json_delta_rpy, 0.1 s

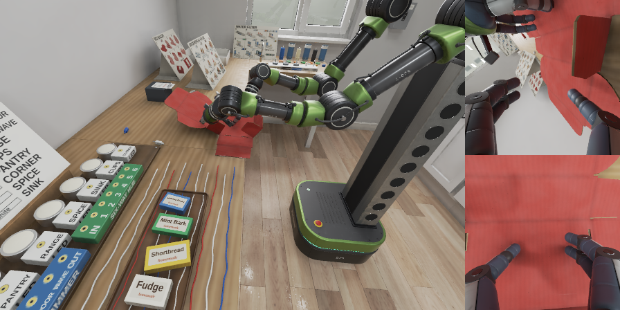R 684 -24 24, 46 -7 -89, 1 -100 9, 70, tips 0 -44 146, 12 43 147, -12 43 147. L 775 86 121, 22 -93 -29, 61 36 -71, 75, tips 0 49 145, 12 -43 147, -12 -43 147. Base. Camera 637 887 506, 4 -79 -62, -100 -8 4

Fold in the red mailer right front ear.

{"right": {"grip": 0.57}, "left": {"position": {"x": -8.4, "y": 0.1, "z": 3.7}, "rotation": {"roll": -5.0, "pitch": 4.2, "yaw": 6.1}, "grip": 0.56}}
